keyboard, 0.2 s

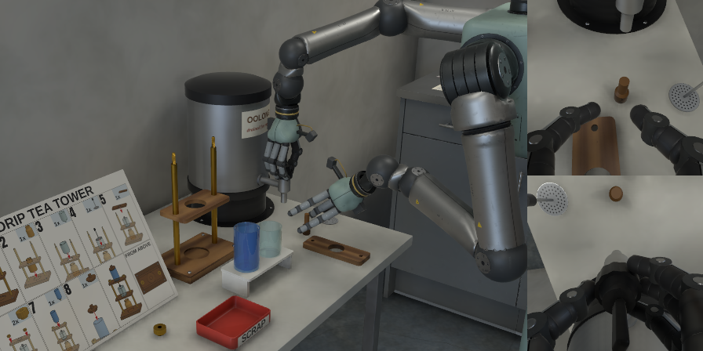R 64 681 1730, -1 100 0, -63 0 -77, 36, tips 0 -25 145, 23 20 146, 0 29 146, -23 16 145. L 152 748 1628, -54 66 52, 69 1 72, 27, tips 0 23 145, 23 -103 129, 0 -21 147, -23 -96 135. Base. Camera 1594, 1 37 93, 100 -1 0

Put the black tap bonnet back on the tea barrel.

R> d1 s1 e23 x15
